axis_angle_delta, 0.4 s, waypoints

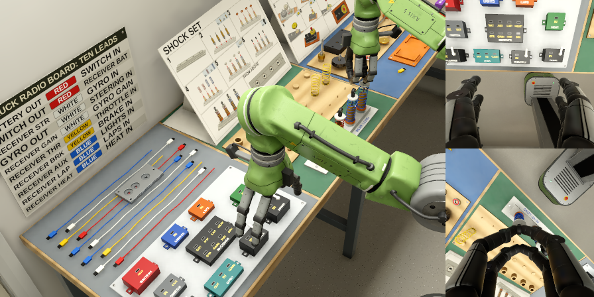R 534 -199 132, 0 0 -100, -70 72 0, 1, tips 18 -9 145, 18 8 146, -18 4 145, -18 -5 145. L 472 311 152, 0 0 -100, 0 -100 0, 126, tips 18 74 147, 18 -74 147, -18 -74 147, -18 74 147. Base. Camera 117 815 910, 49 -54 -69, -79 -61 -8

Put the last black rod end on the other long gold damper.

right position: 0.5 -1.6 -0.1; rotation: 0.00 0.00 -1.00 56.5; gripper: 0.0; thumb: 0.0 2.0 -1.1; index: 0.0 -3.0 -1.9; middle: 0.0 -2.7 -1.8; ring: 0.0 2.8 -1.8
left position: 0.0 0.0 0.0
base: 0.0 0.0 0.0
